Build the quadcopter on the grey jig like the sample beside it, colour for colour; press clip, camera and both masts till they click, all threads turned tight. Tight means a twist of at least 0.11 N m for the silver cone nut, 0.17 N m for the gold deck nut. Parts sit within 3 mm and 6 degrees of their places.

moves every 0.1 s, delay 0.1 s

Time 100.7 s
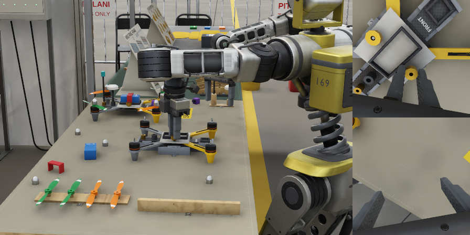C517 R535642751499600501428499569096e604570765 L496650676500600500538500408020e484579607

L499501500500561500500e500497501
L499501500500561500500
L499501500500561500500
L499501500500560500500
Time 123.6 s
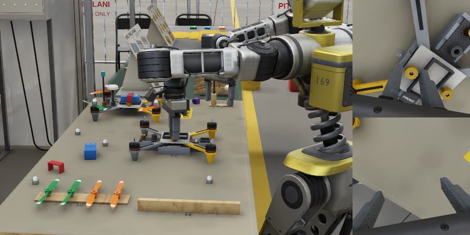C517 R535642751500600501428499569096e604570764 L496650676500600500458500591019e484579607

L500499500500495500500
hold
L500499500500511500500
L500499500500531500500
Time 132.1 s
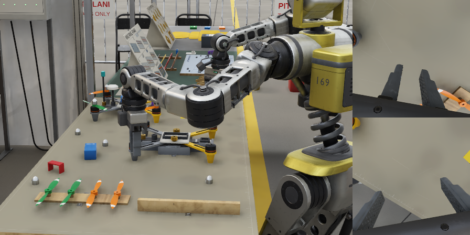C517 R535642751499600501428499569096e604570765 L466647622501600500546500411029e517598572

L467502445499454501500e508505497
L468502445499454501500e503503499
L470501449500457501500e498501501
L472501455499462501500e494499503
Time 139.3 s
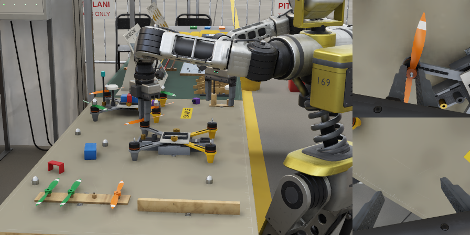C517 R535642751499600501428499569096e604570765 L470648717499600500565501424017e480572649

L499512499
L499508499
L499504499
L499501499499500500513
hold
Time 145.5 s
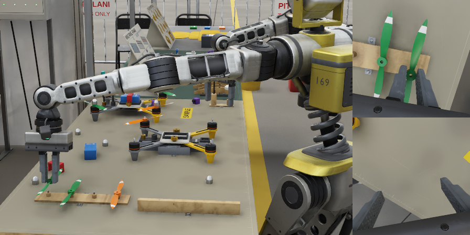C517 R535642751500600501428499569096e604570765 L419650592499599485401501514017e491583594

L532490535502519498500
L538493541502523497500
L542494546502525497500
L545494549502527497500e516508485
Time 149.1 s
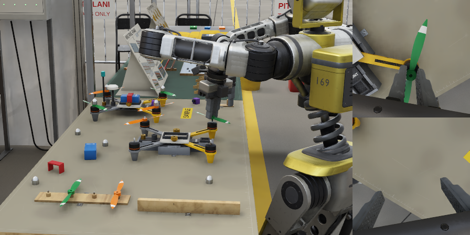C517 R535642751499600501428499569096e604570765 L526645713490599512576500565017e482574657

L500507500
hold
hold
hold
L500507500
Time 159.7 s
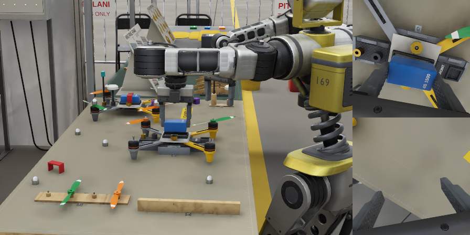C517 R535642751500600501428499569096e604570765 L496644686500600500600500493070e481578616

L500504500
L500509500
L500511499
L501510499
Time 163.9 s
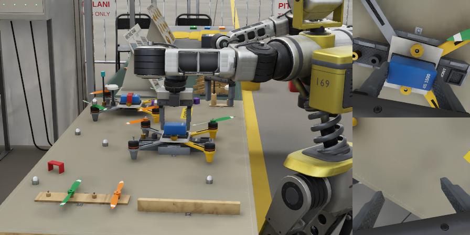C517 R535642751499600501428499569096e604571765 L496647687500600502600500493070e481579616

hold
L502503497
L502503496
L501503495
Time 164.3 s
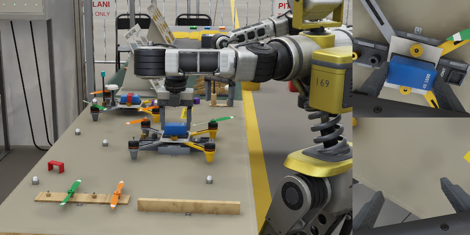C517 R535642751500600501428499569096e604571765 L497647686500600503600500493070e481579615

L501502495
L501503496
hold
L500502499
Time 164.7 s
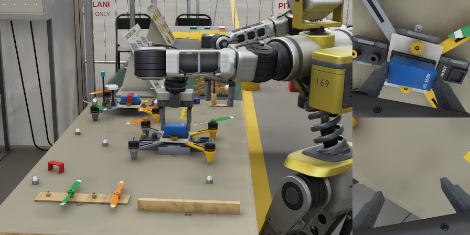C517 R535642751500600501428499569096e604571765 L496647685500600503600500492070e481579614

L500502499499501500500
hold
L500502500
L500502500500501500500
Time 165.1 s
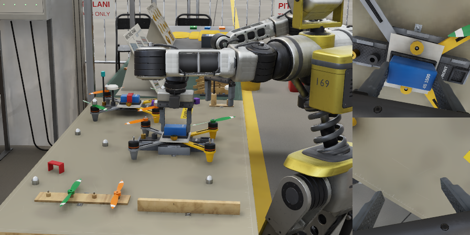C517 R535642751500600501428499569096e604571765 L496648685500600502600500491070e481579615

L500503500
L500503500
L500503500
L500503499499500501500
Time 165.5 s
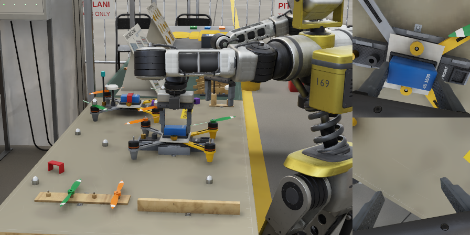C517 R535642751499600501428499569096e604571765 L497649685500600502600500490070e481579615

L500504499
hold
L500503499499500500500
L500503499499500499500
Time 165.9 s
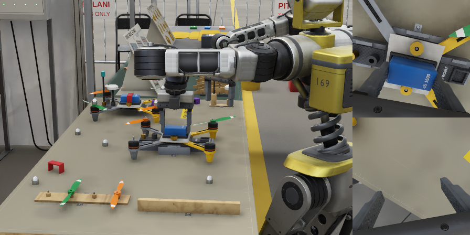C517 R535642751499600501428499569096e604571765 L497649685500600501600500490070e481579616

L500503499499500499500
L500500500500500500500
hold
hold
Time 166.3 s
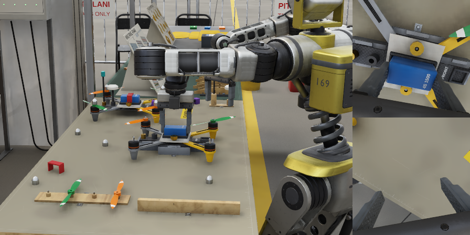C517 R535642751499600501428499569096e604571765 L497649685500600500600500491070e481579616

hold
hold
L500502500
L500503500
L500504500
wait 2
L500502500
L500501501
L500500502500499500500
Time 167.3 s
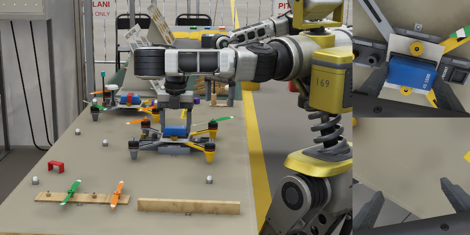C517 R535642751499600501428499569096e604571765 L497649685500600500600500491070e481579616

L500500503500498500500
L500500503
L500500503501498500500
hold
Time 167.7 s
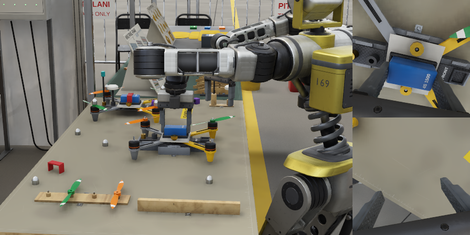C517 R535642751500600501428499569096e604571765 L497649686500600499600500492070e481579617

L499501502
L499501501
L499501500
L500502499
L500502499500501500500
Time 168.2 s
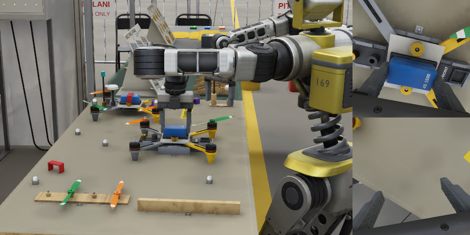C517 R535642751499600501428499569096e604571765 L496649686500600500600500493070e481580617

hold
hold
L500501499500500500520
hold
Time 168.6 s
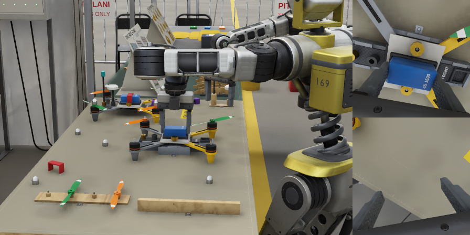C517 R535642751499600501428499569096e604571765 L496650686500600500600500493070e481580617

hold
hold
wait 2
L500487501
L503476503500502500500
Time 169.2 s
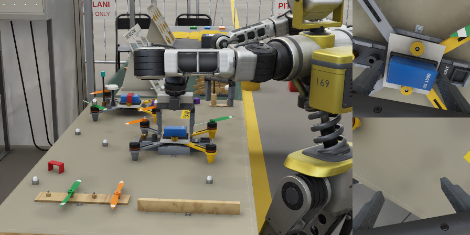C517 R535642751500600501428499569096e604571765 L496650686500600500600500493090e481580617

L516475514500513500500
L531482527500524500500
L541489536500531500500e495486554
L544494539500534500460e499487561
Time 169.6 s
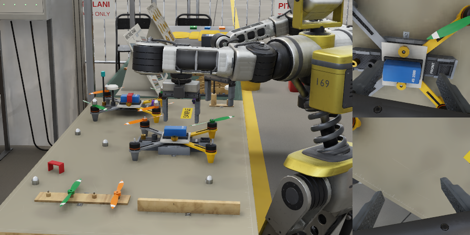C517 R535642751500600501428499569096e604571765 L505640694500600500595500469090e479575630

L542496537500533500460e504491560
L539497533500530500460e507493552
L531497526500524499480
L523497520501517499500
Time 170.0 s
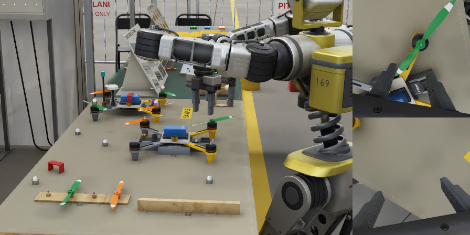C517 R535642751500600501428499569096e604571765 L523638709500600500571500429030e481571653

L512499511501509500500
hold
L500500500
L500500500500500499500
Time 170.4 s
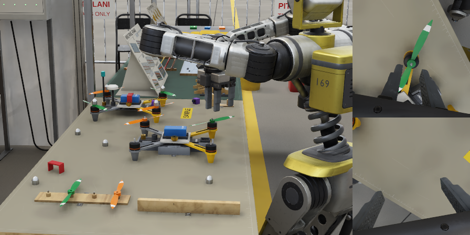C517 R535642751500600501428499569096e604571765 L527638713500600500562500422030e483571657

L500500500
hold
hold
L500503500500504500500
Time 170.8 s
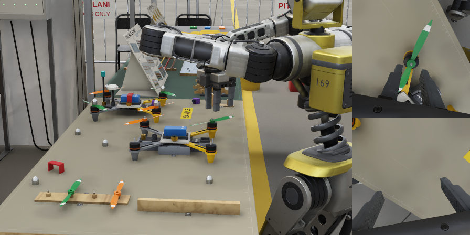C517 R535642751499600501428499569096e604571765 L527638713501600500562500421030e482571657

L500506500500508501500
L500512500500510501500
L500516500500509500500
L500517499
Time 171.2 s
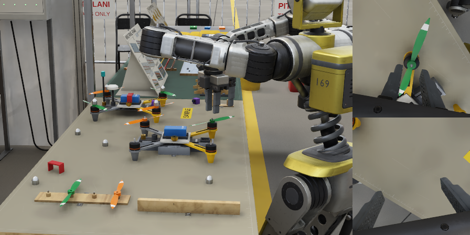C517 R535642751499600501428499569096e604571765 L527641713500600500553500415030e482574658

L499515499
L500512500
L500509501500500500470
L500505500
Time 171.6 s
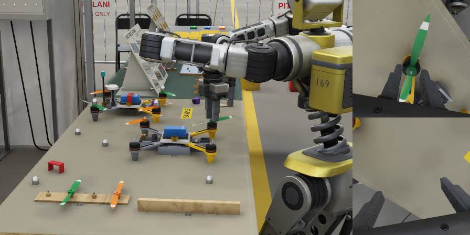C517 R535642751500600501428499569096e604571765 L527647713500600500551500414025e482576658

hold
hold
L500503500500502500500
L500503500500511500500
L500503500500522500500
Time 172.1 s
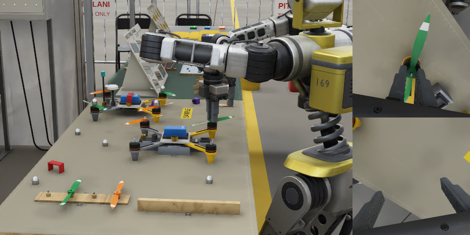C517 R535642751499600501428499569096e604571765 L527648713500600500550500413017e482577658

L499503500500533500500
L499503500500541500500e500498500
L500503500500545500500
L500503500500546500500
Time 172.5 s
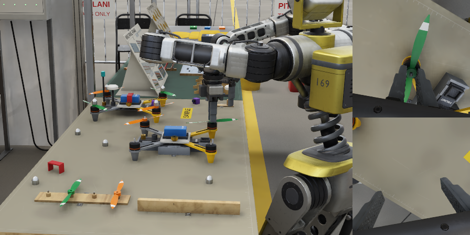C517 R535642751499600501428499569096e604571765 L527648713500600500500500400017e482576659

L500503500500545500500
L500503500500544500500
L500503500500538500500
L500503500500530499500e499498498
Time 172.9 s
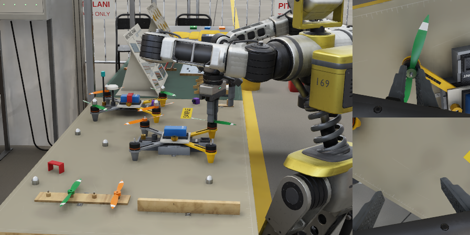C517 R535642751499600501428499569096e604571765 L527648713500600500446500416017e482576659

L500503500500517499500
hold
hold
L500501500500501500513
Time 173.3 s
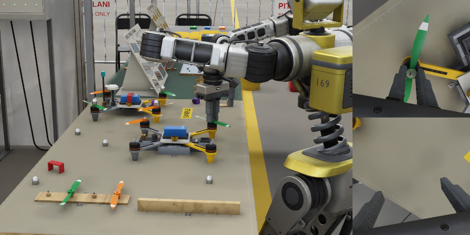C517 R535642751499600501428499569096e604571765 L527648713500600500425500434017e482576659

L500500500
hold
hold
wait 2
L500494500
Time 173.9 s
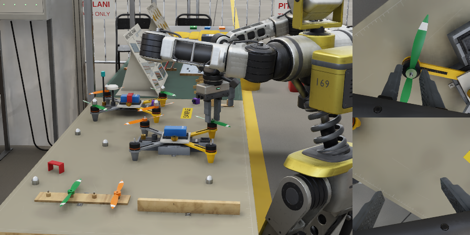C517 R535642751500600501428499569096e604571765 L527648713500600500424500435030e482576659

L497488498500499500500
L486484491500493500500
L472484482500486500500
L458490472500480500500
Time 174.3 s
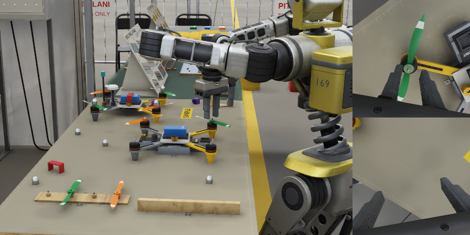C517 R535642752499600501428499569096e604571765 L523643710500600500429500429030e481573650

L449496466500476500500
L445500464500474500500
L444501464499474500500e503504443
L444501464499474500500
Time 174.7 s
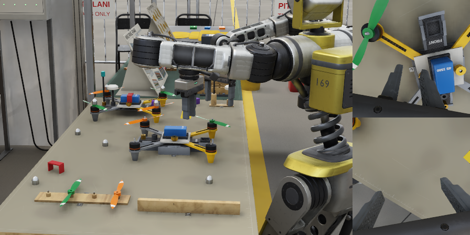C517 R535642751499600501428499569096e604571765 L501641696500600501458501409030e479576625

L445500464500473500500
L445500464500473501500
L445500464499474501532
L444500464499474500500
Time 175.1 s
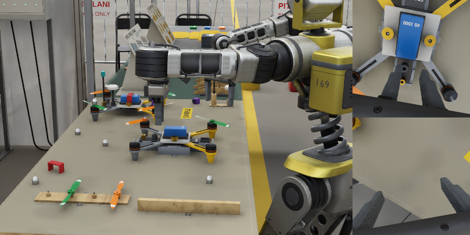C517 R535642751499600501428499569096e604571765 L481641682500600501492501400030e483579610

L444501464500474500500
L445503464500474501500
L445506464499474501500
L445508465499474501500
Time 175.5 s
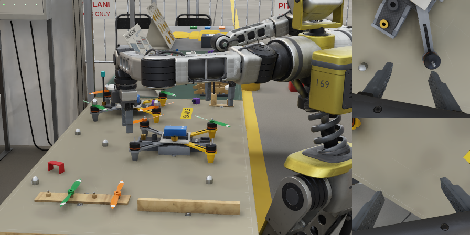C517 R535642751499600501428499569096e604571765 L457641666501600501531500405062e487582600

L445510465500474500500e498498505
L445510466500474501500e495497511
L446510466500474501500e492497518
L449510469500476501500e489498525
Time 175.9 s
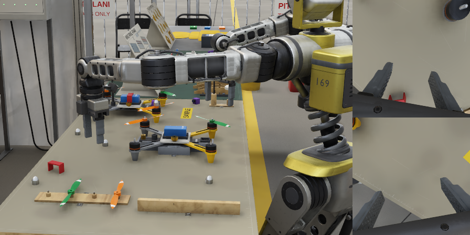C517 R535642751499600501428499569096e604571765 L431646648501600500568500427062e485581604

L454508472500479501500
L463506478499483501500
L472505485499488501500
L485503494500494501500
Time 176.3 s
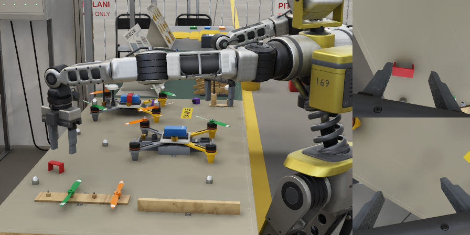C517 R535642751499600501428499569096e604571765 L413649636501600500587500450062e481583617

L495501499500498501500
L499500501
hold
L499502502
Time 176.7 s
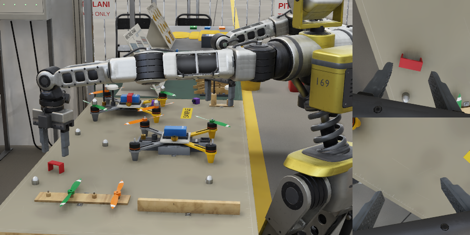C517 R535642751499600501428499569096e604571765 L411649635500600500589500453062e480583619

L499508501
L499515501
L500519501
L500519501
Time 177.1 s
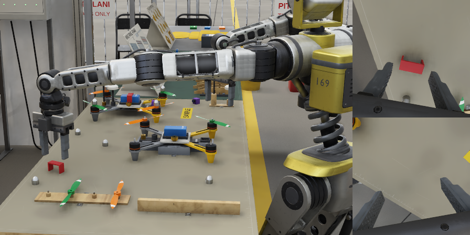C517 R535642751500600501428499569096e604571765 L410654636500600500588500453062e480585621

L500515500
L500511500
L500507500
hold
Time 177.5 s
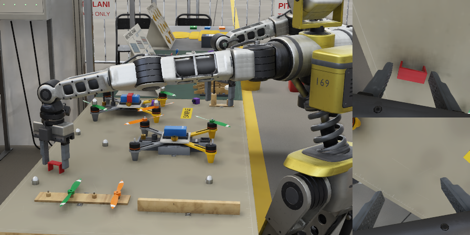C517 R535642751500600501428499569096e604571765 L411659636500600500588500453062e480588622

hold
L500499500500500500460
L500500500500500500460
L500500500500500500460
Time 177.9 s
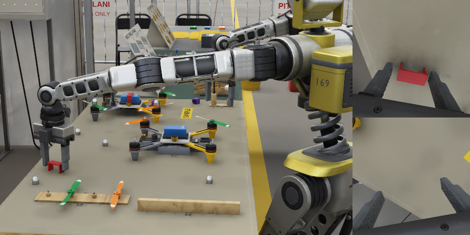C517 R535642751500600501428499569096e604571765 L410660636500600500588500453047e480588623

L500500500500500500490
L500500500500500500490
L500500500500500500490
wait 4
L506490503500503500500
L514481508500506500500
L526479514500510500500
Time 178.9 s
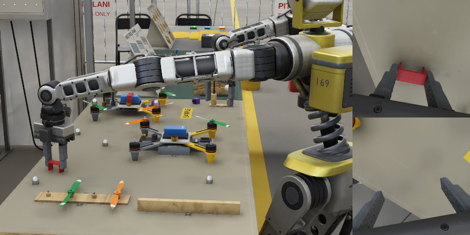C517 R535642751500600501428499569096e604571765 L411659636500600500588500452043e480587621

L536483520500513499500
L543484525500516499500
L549483529500519499500
L553481531500520499500
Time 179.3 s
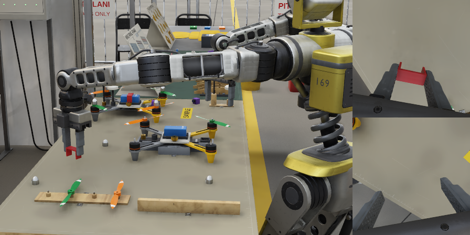C517 R535642751500600501428499569096e604571765 L428650646500600500575500434043e486582603

L554480531500520499500
L554481531500520499500
L554482531500521499500
L554485532500521499500
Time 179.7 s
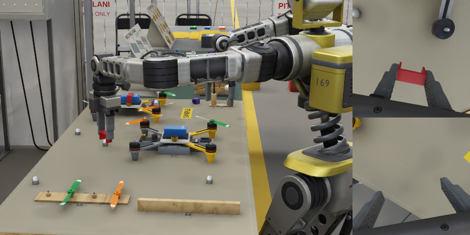C517 R535642751500600501428499569096e604571765 L450641659499600500552500415043e488582598

L555491532500521499500
L556497532500522499500
Re501500500 L557499533500522499500e490492520
L554500531500520499500e489490525
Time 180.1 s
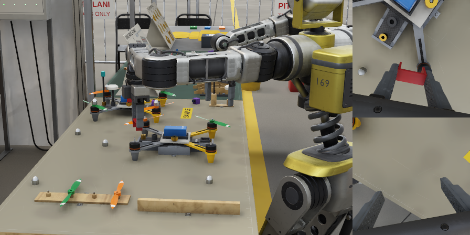C517 R535642751500600501428499569096e604571765 L471638671499600500527500404043e487581601

L549500529500519499500e489490528
L541501524500516499500
L532500518500512499500
L520500511501507499500
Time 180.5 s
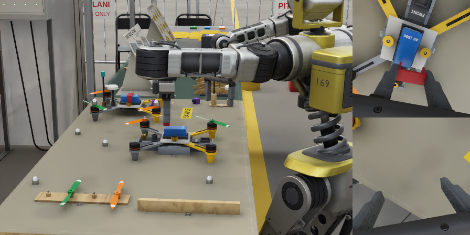C517 R535642751500600501428499569096e604571765 L491638683499600500500500400043e482577612

L509501505501503499500
hold
hold
hold
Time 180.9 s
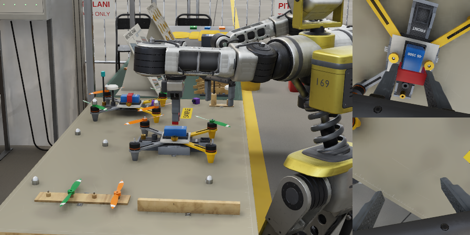C517 R535642751500600501428499569096e604571765 L497638686500600501493501400043e481577616

L499504499
L499509499
L500511500
L500511501
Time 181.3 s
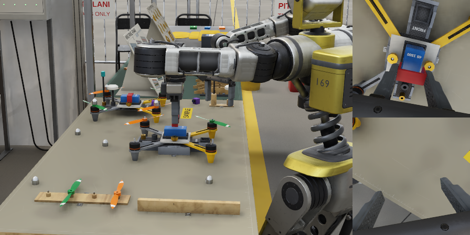C517 R535642751500600501428499569096e604571765 L497640686501600500493500400043e481577616

L500509500
L500507500
L500508499
L500508499500500499500
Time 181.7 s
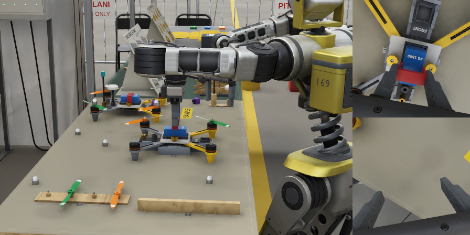C517 R535642751499600501428499569096e604571765 L497642686500600500493500400043e481578617

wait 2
L500504499
L500501499
L500497499
L500492499
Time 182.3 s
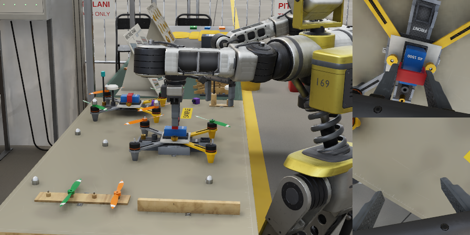C517 R535642751500600501428499569096e604571765 L497642686500600500493500400043e481578617

L500490500
L500492501
hold
L500498500
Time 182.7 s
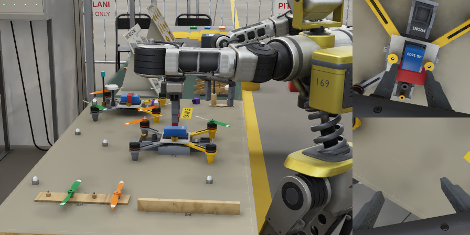C517 R535642751500600501428499569096e604571765 L497639686501600500493500400043e481577616

hold
hold
L500505500
L500510500
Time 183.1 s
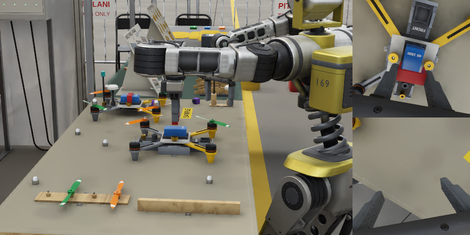C517 R535642751499600501428499569096e604571765 L497638686501600500493500400043e481577616

L500511500
L500509500
L500508500
L500506500
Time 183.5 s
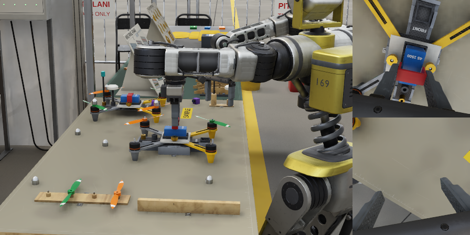C517 R535642751500600501428499569096e604571765 L497643686501600500493500400043e481578616

L500503500
hold
hold
L500504500
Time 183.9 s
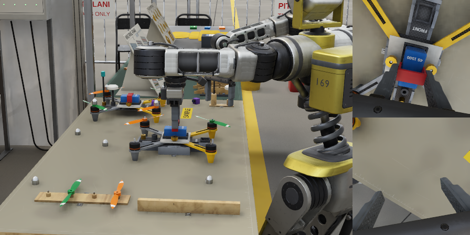C517 R535642751500600501428499569096e604571765 L497644686501600500493500400043e481579616

L500508500
L500509500
L500509500
L500509500
